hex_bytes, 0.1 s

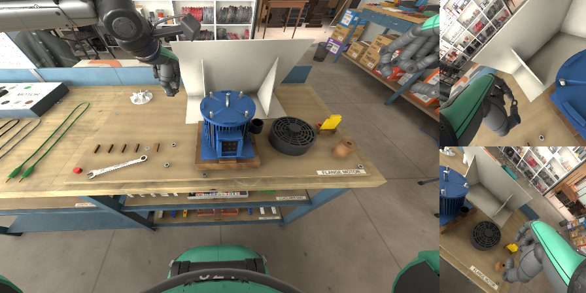R 317 136 249, 0 100 1, -20 -1 98, 24, tips 16 20 106, 17 74 107, 7 43 74, -10 40 66, -21 39 60. L -128 234 388, 0 100 -1, -5 -1 -100, 3, tips 18 -33 107, 19 -58 108, 6 -44 65, -10 -43 58, -21 -41 53. Base. Head -2 43. Camera 411, 0 78 63, 100 0 0

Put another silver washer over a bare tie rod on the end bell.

800800800800800800C068008008008008008008008008008008008008008008008F783378A7FF7FE7C2FFF800800800800800800800800800800800800800800800800800800800800
